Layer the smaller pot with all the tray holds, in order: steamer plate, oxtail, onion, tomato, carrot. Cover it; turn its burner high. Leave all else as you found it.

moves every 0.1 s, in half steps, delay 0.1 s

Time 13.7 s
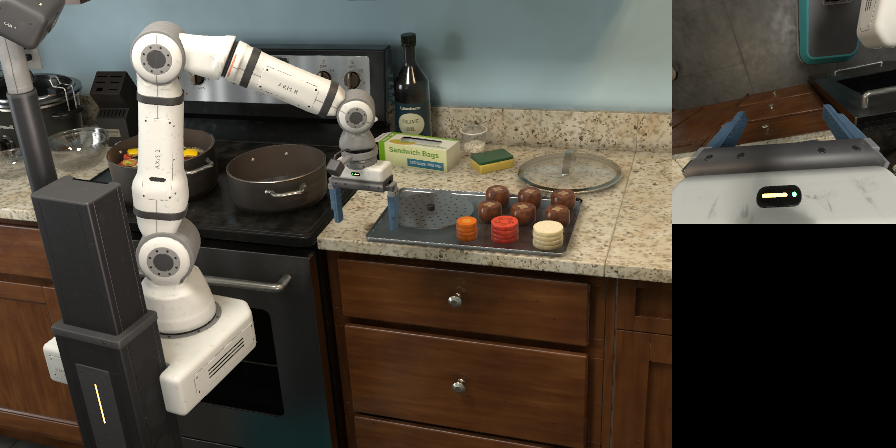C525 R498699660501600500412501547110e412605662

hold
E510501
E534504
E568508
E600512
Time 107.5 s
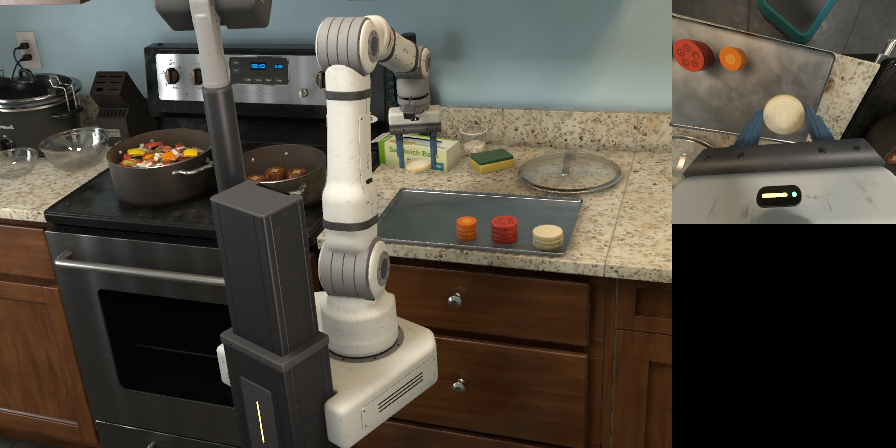C525 R524696727500600500400500509058e496605645

R403502556500498500500
R405502558
R405502558
R404502558
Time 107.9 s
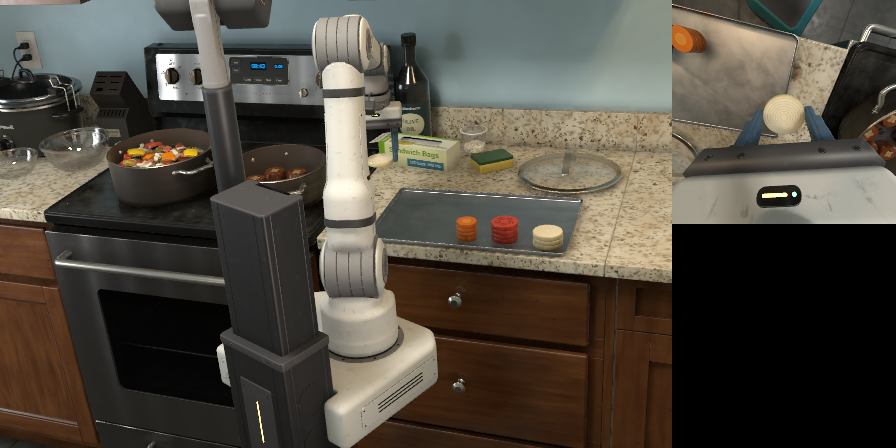C525 R504696739501600500400501508058e493607652

R404502558
R405502558501500502500
R405502558
R404502558
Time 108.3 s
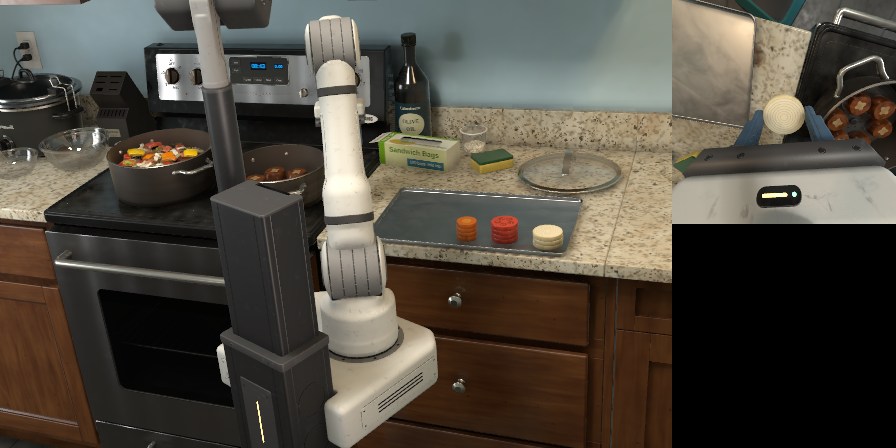C525 R484696751500600500400500508058e489610663

R404504558
R405504558
R405506558
R405506556
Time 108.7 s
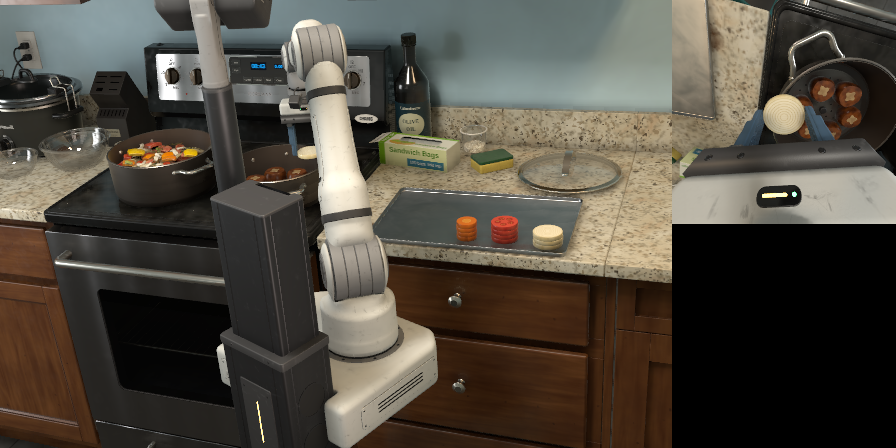C525 R466697762500600500400500508058e483614672

R405508556
R407508555500498500500
R407512557
R411514554
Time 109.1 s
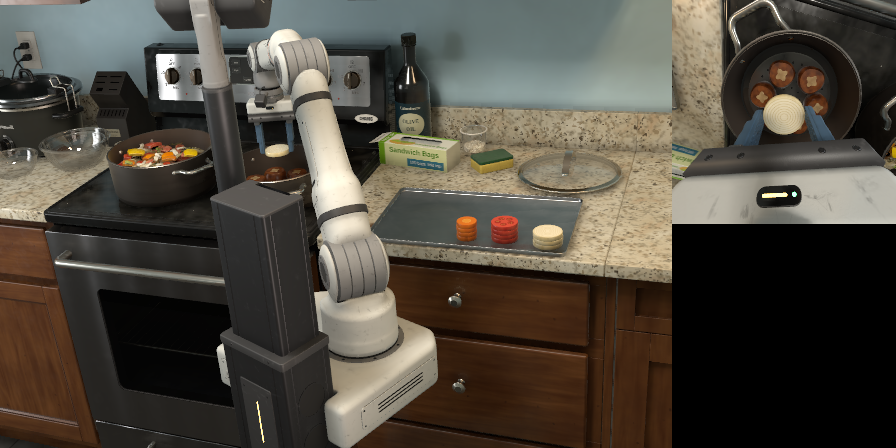C525 R443699776501600500400501507058e471627688

R428520541
R451522527
R477514514
hold
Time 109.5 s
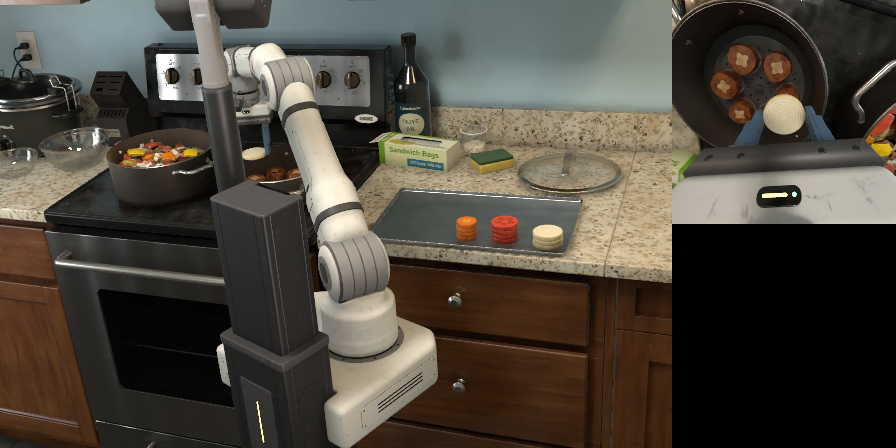C525 R432702782500600500400500507058e465635695

hold
hold
hold
hold
R500520500
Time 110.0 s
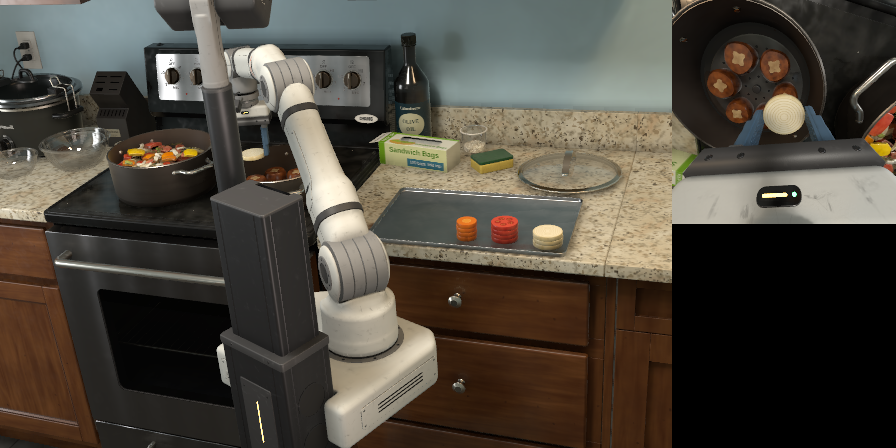C525 R432703782500600500400500507058e465635696

R500540500
R500554500
R499554498
R499544498
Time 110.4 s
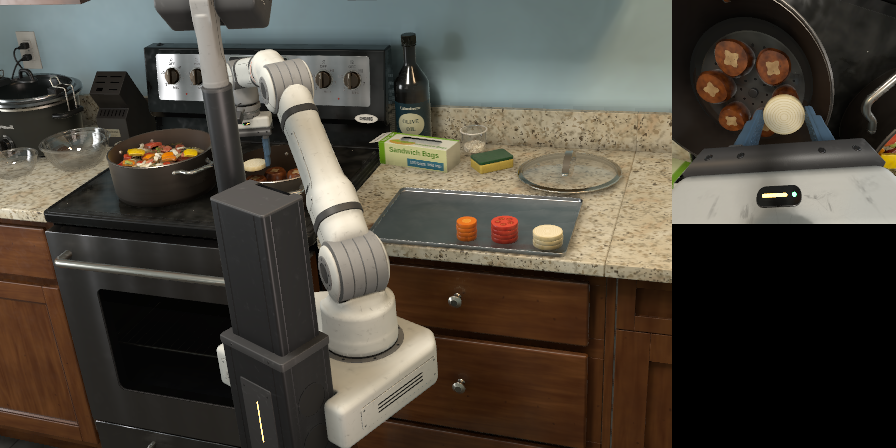C525 R432713782500600500400500507058e464637697

R500532500500500500511
R502516499
hold
hold
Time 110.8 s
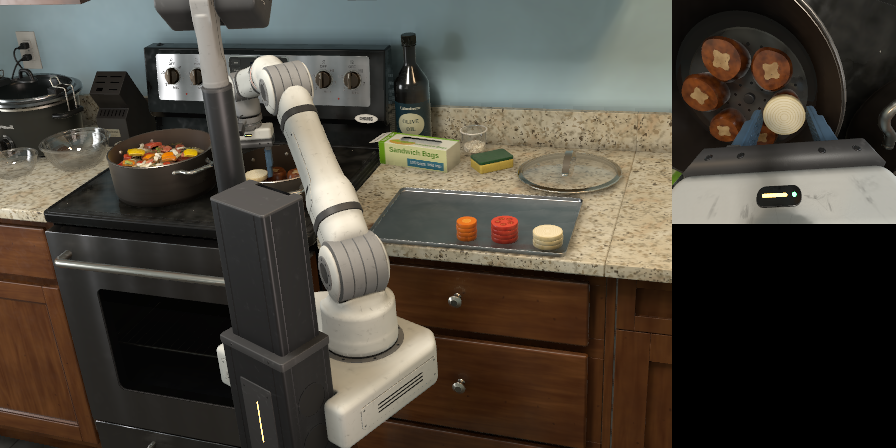C525 R432717782500600500400500507069e464638698

hold
hold
R500470500
R503440497
R530430482
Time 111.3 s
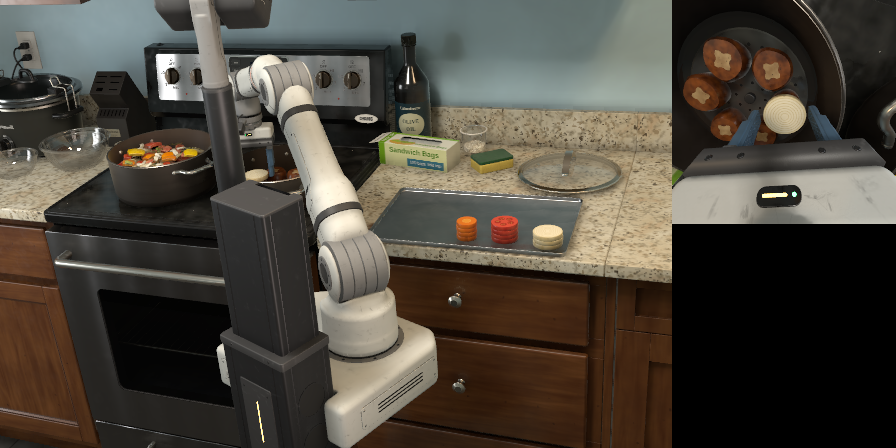C525 R432715782500600500400500507069e464637697

R559442464
R582456452
R591472445
R595484444500500500500
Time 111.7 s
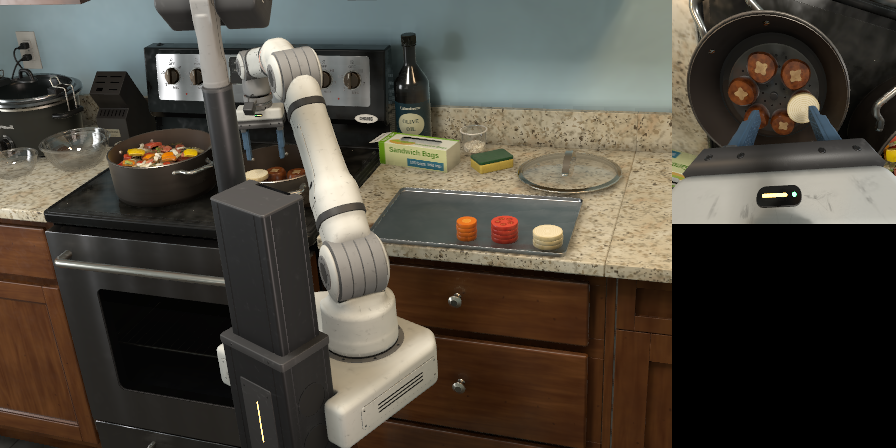C525 R445702774500600500400500507069e473624686

R597488444
R596490442
R596492442
R596494442500502500500
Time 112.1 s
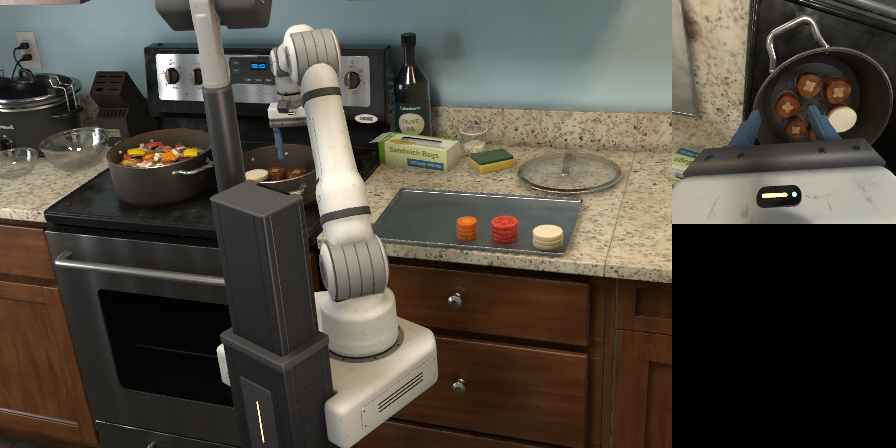C525 R463700764500600501400499507069e481617676

R596494442
R596494442
R597496444
R597498444
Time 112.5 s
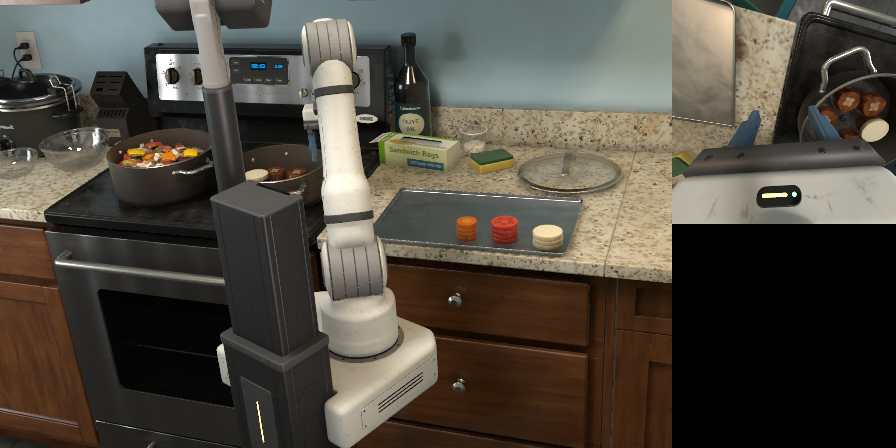C525 R487699750499600501400499508069e490609660

R596498442
R596498442
R597498444498500499503
R597500444
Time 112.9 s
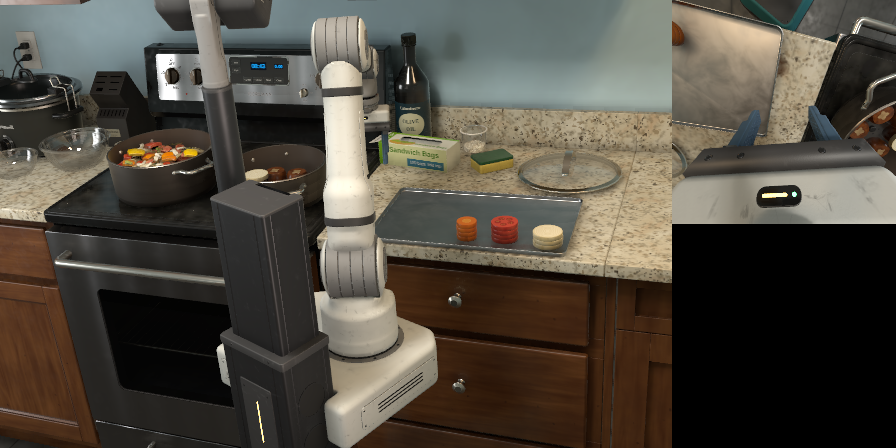C525 R505698739499600501400499508069e494607652

R597500444
R596500442500502500500
R597500444
R597500444
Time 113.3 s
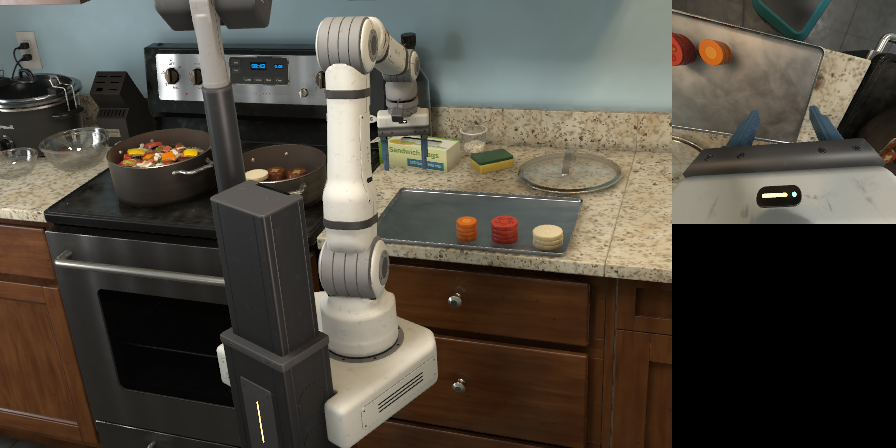C525 R528699725499600500400499509072e498605644

R597502444
R599504443499500498500
R599506443
R597508444
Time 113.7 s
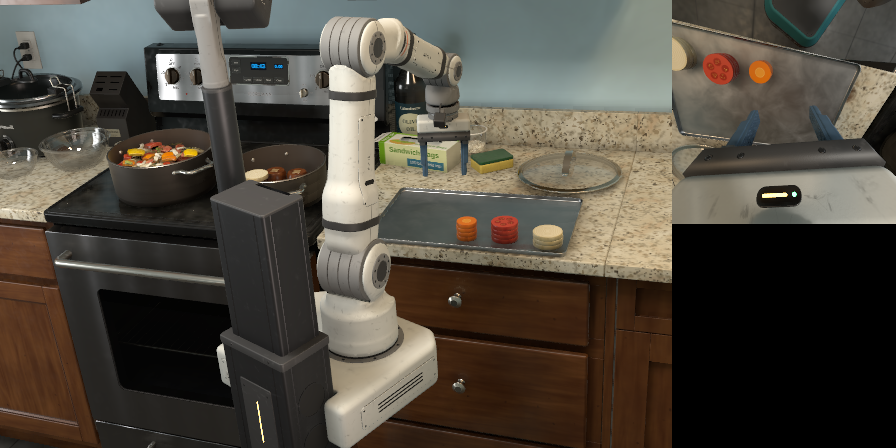C525 R549699713499600501400499509072e501605642

R597510446
R599514445
R599518445
R597524446
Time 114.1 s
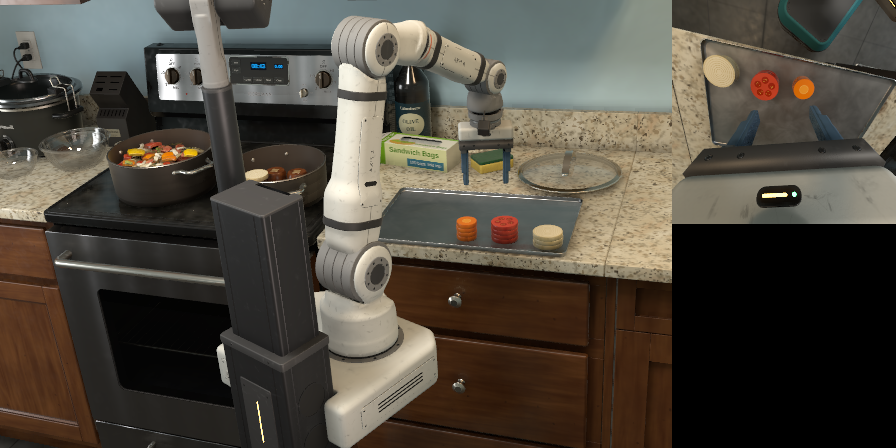C525 R569702700499600500400499509072e508607643

R594530447499502498500
R590542448
R579554455
R554558469
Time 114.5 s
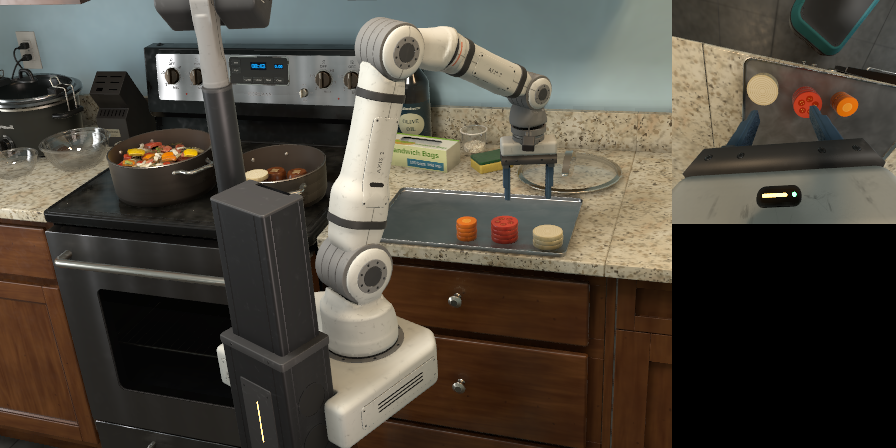C525 R588709689499600500400499510072e520610645

R528554487
R510532497
R502512501
hold
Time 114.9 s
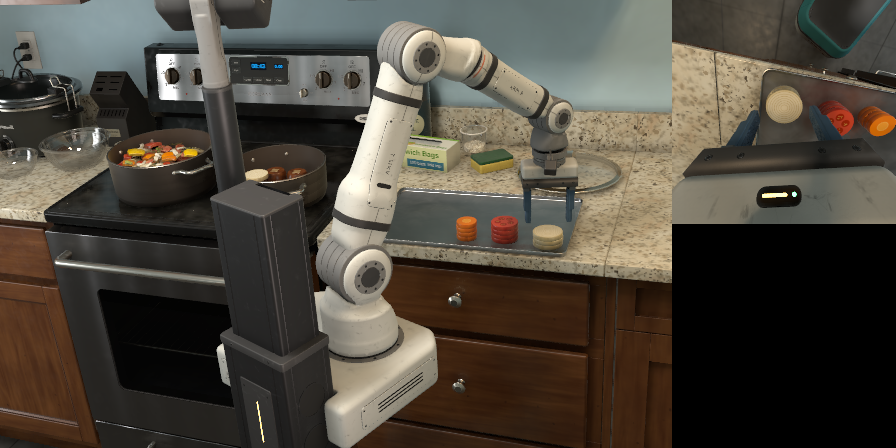C525 R594718686500600500400500510072e525612647

R500500500
hold
hold
hold
R498514501
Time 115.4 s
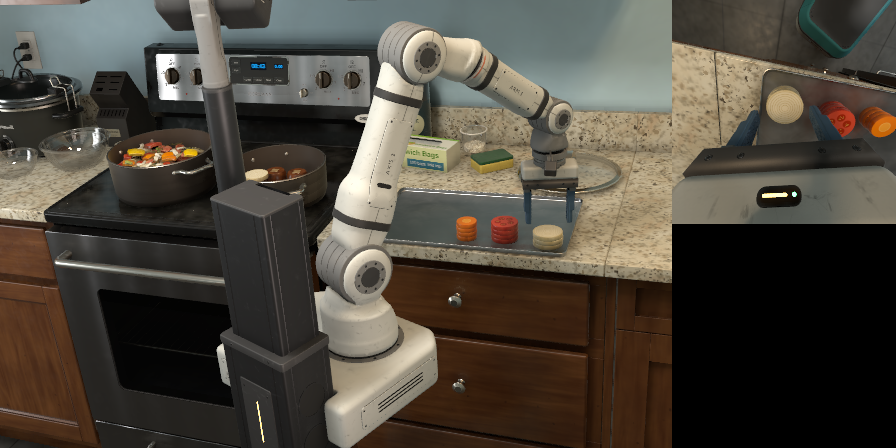C525 R594718686500600500400500510072e525612647

R498530501
R498536501
R500530500
R499516498
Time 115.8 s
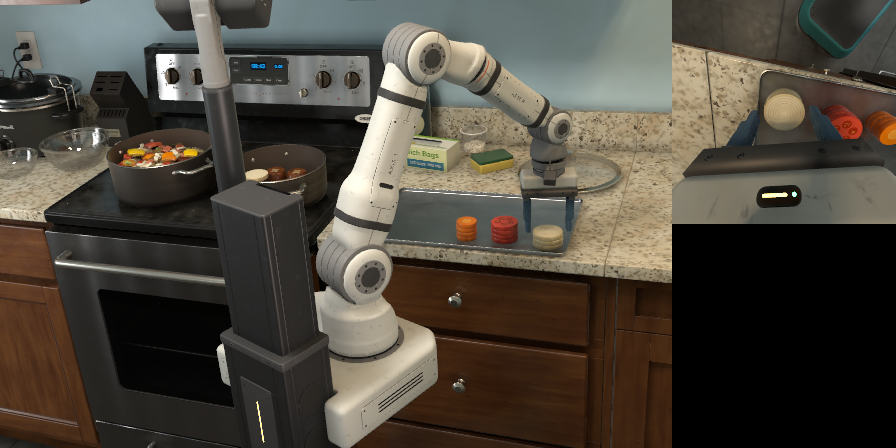C525 R593725686500600500400500510072e527613649

hold
hold
R498500501500500500486
hold
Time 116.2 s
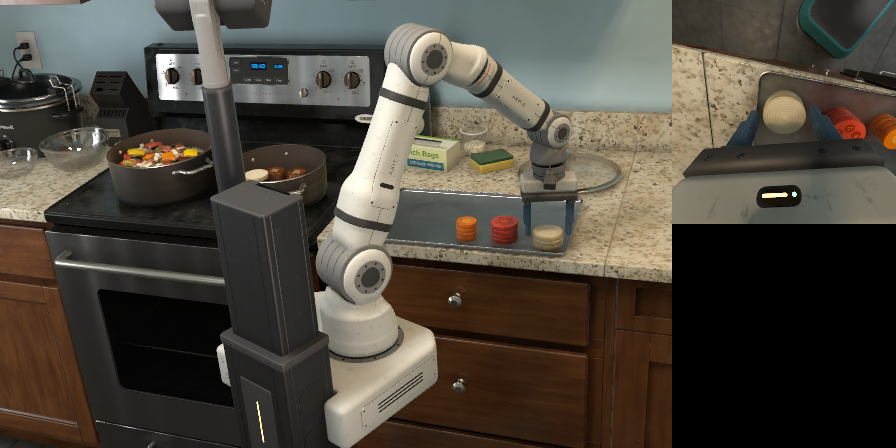C525 R593726686500600500400500510072e528613649

hold
hold
hold
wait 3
R498470501500500500497
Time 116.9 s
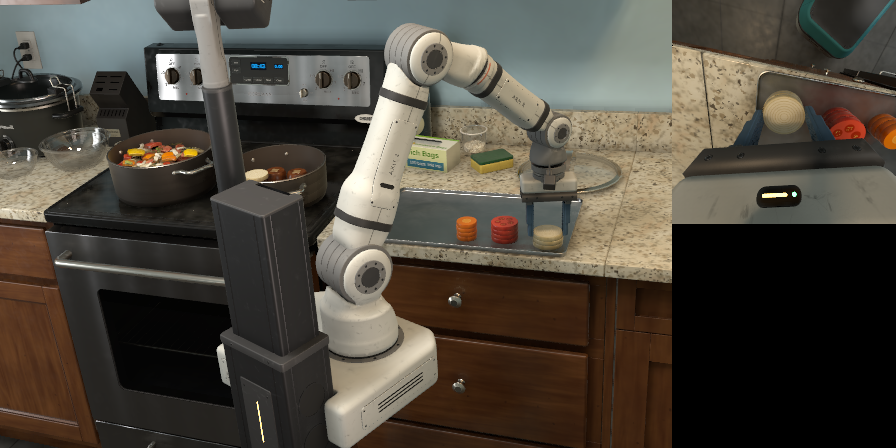C525 R593726686500600500400500510059e528613649

R493438504500500500508
R472416513
R449414526
R427426538500500500508
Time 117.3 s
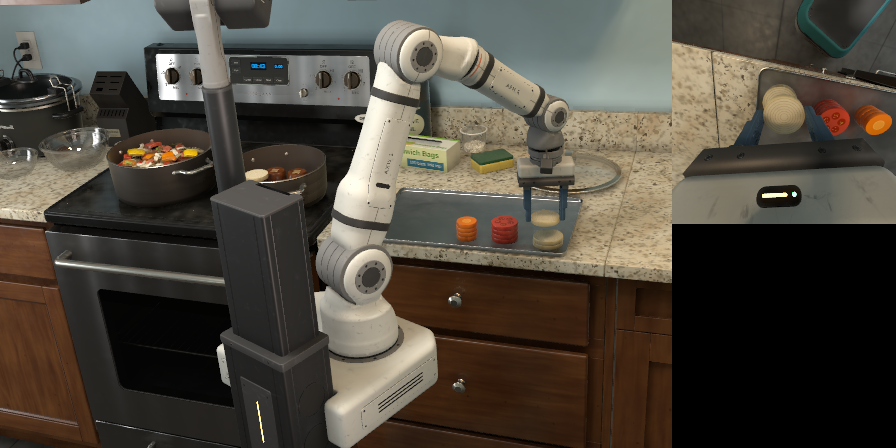C525 R591715687500600500400500510058e521610646

R415442545
R405458549
R402468550
R400476551
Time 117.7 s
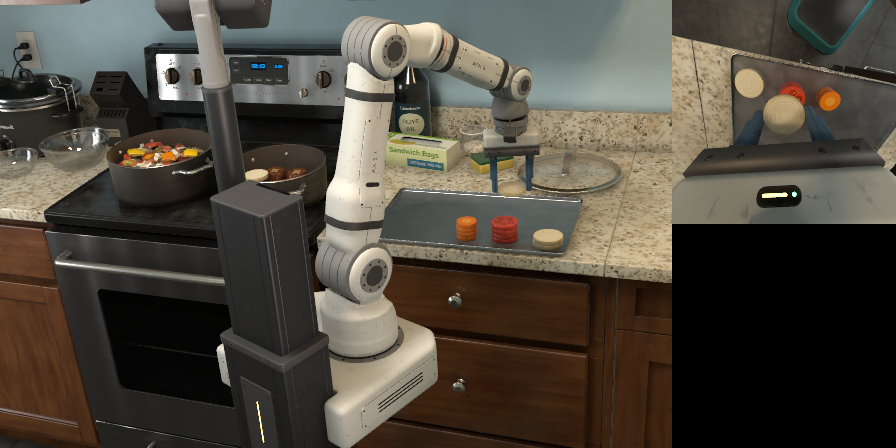C525 R573702696501600500401501510059e508606642

R398482551
R398488551499498502500
R398490553
R396494554501500502500
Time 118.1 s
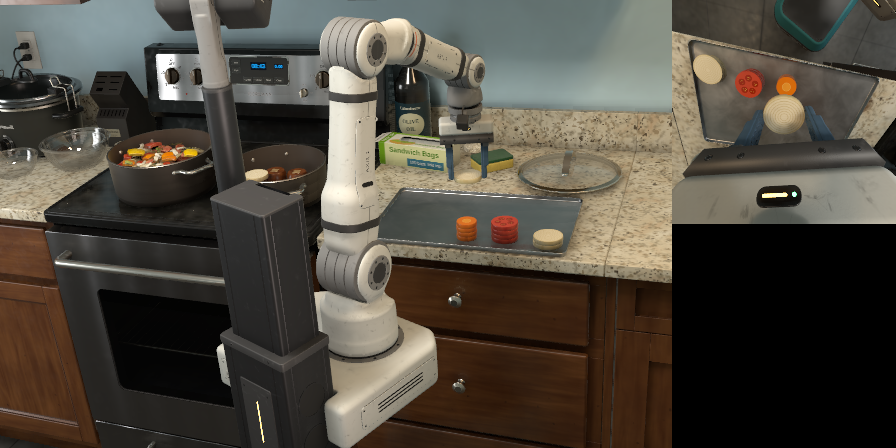C525 R552697707501600500400501510058e499605639

R396496554
R396496552
R396498554
R396500554
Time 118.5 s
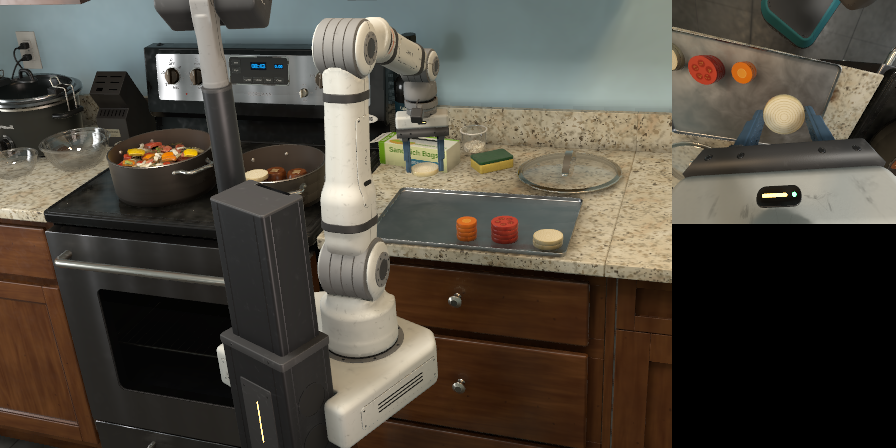C525 R527696720500600500400500510058e495605640

R396502554
R396502554
R396502554
R396502554
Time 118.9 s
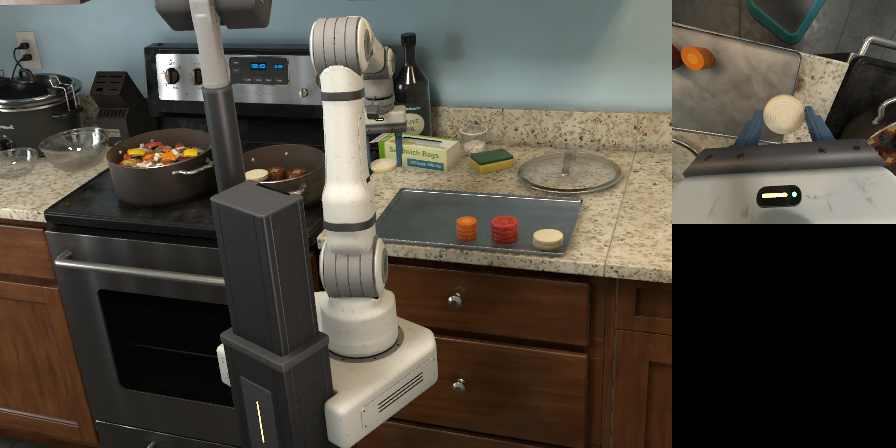C525 R505696731500600500400500510058e493605646

R396504554
R396504554500500500500
R397504556
R397506556
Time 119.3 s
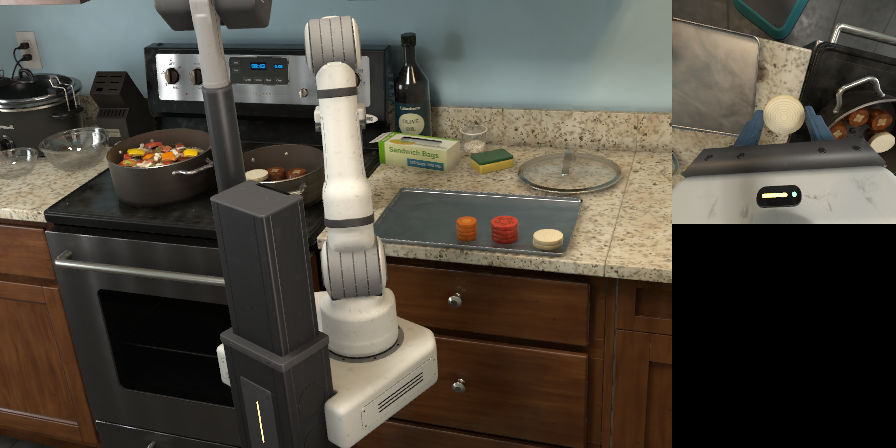C525 R483696742501600500400501510058e488608656

R396506554
R396508554501498502500
R394510554
R396514554
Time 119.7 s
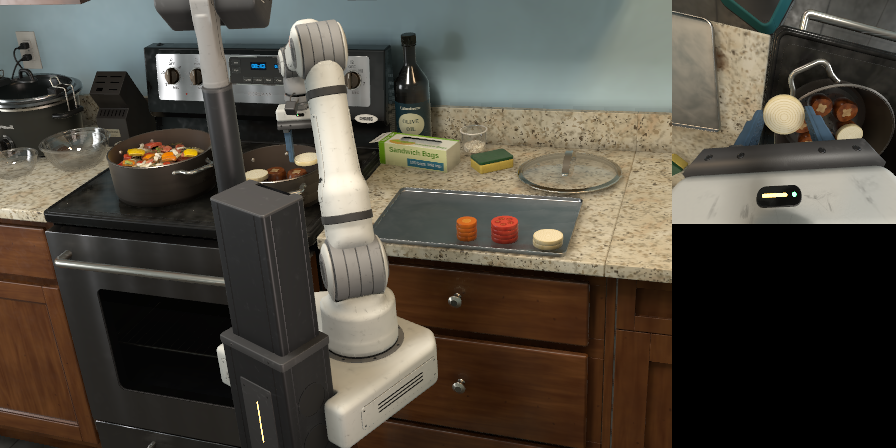C525 R461697754500600500400500509058e480613669

R402516550
R422522541
R445524529
R473516515
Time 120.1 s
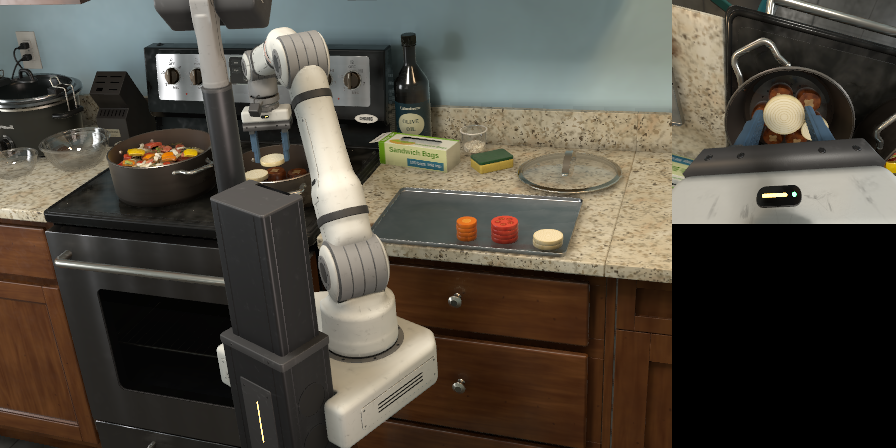C525 R444700762500600500400500509058e473619678

R491506504
hold
hold
R500520500
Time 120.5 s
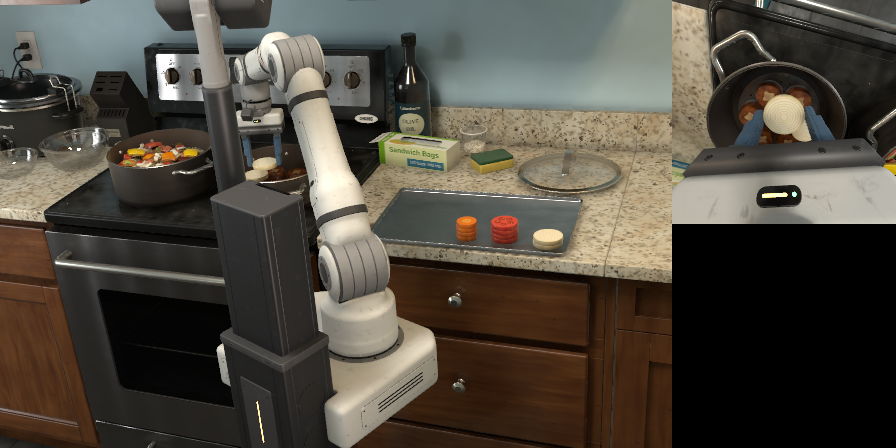C525 R441702764500600500400500509058e471621680

R500540500
R501554502
R502552499
R501544498
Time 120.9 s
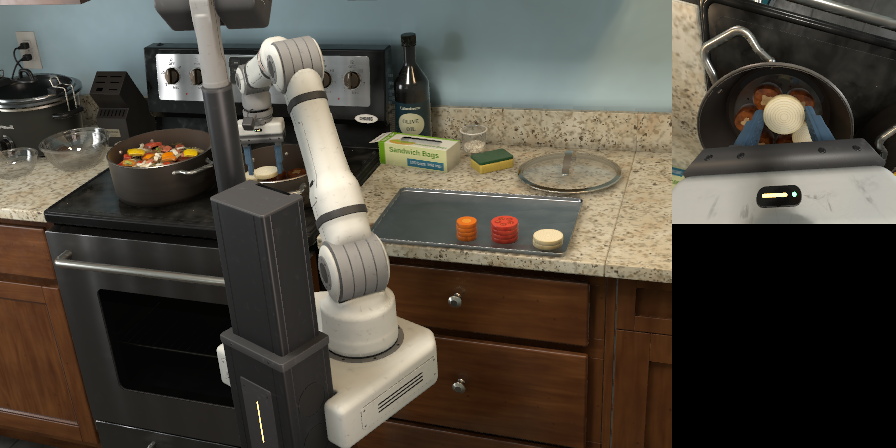C525 R441711764500600500400500509058e471623682

R500532500500500500511
R500516500
hold
hold
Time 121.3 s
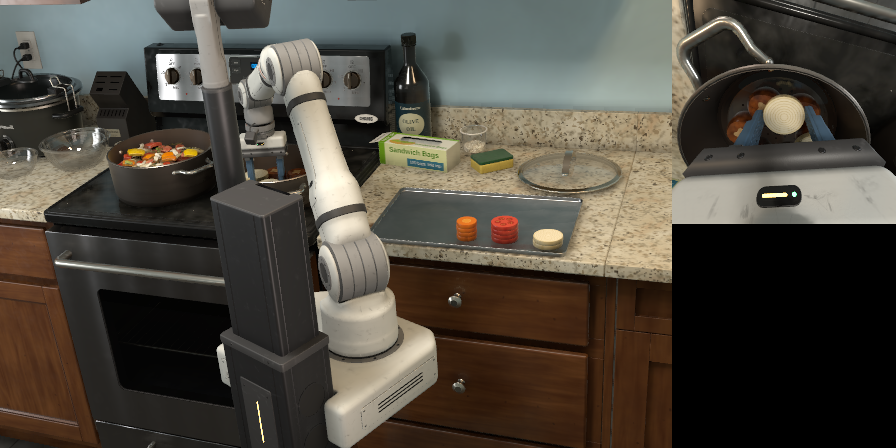C525 R441717764500600500400500509062e470623684

hold
hold
R500472500
R504442499
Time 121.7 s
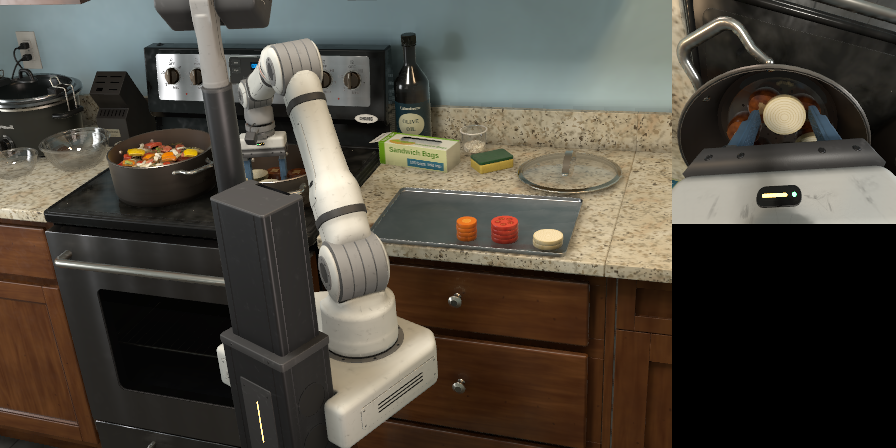C525 R441717764500600500400500509069e470623684

R529430484
R558438470
R582456458
R593472453
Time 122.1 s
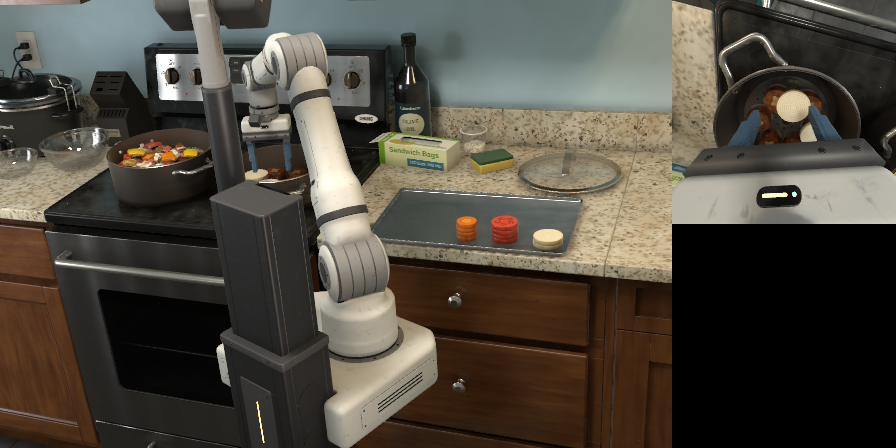C525 R447704761500600500400500509069e474618677

R597484450
R598488450
R598490450
R598492450
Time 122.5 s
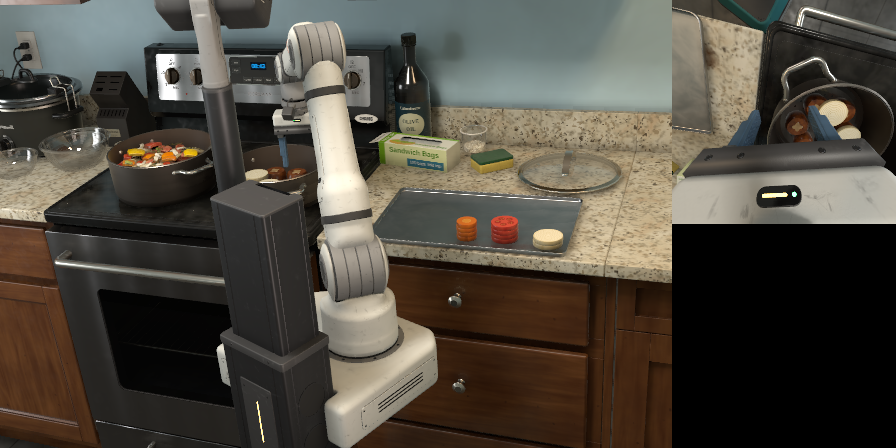C525 R467700751499600500400499509069e484611665

R598494450
R598496450
R598498450
R598498450
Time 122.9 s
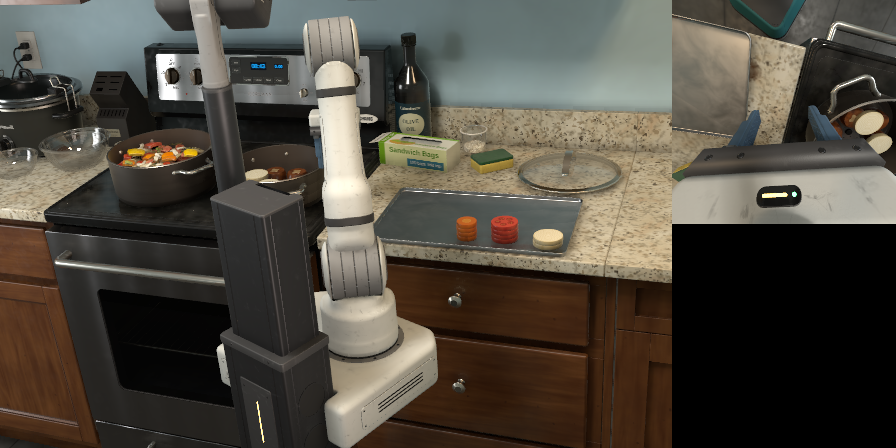C525 R488699740499600500400499509069e490607653

R598498450
R599498451
R599500451
R598500450500502500500
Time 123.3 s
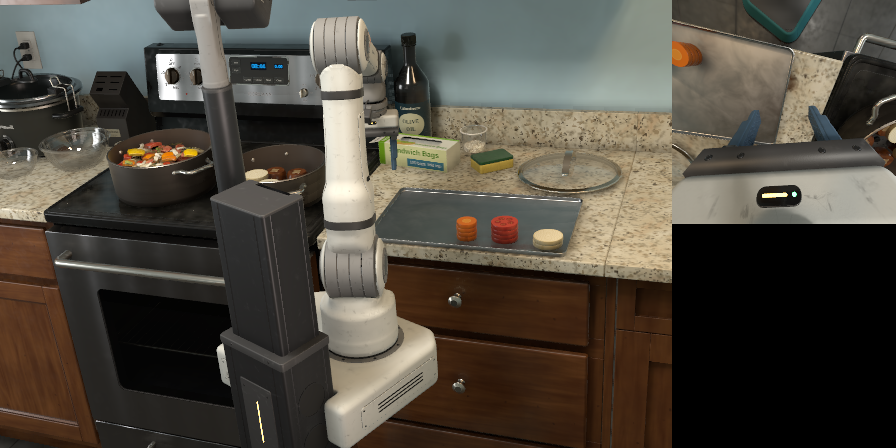C525 R512698728499600500400499509069e494605643

R598500450
R598500450499500498503
R599502451
R601502451
